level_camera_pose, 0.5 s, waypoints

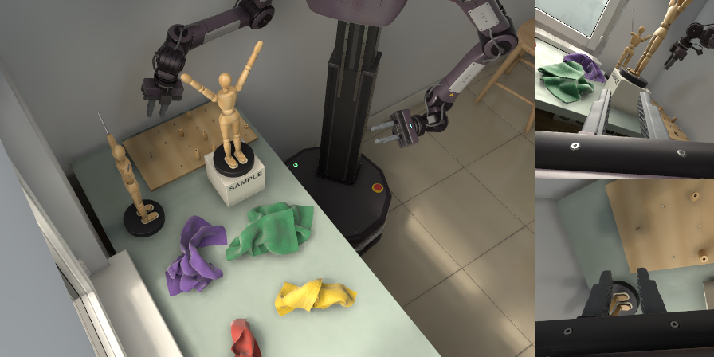R -358 1221 1115, -36 93 -8, 87 37 32, 27. L 319 1296 1082, -93 -12 -34, -26 -43 87, 30. Base. Camera 2207, -1 82 58, 100 2 0
R411805529464593492587537532027 L580824521407488466474457587030 B500500500

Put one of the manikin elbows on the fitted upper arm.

R446833549484598513599515506027
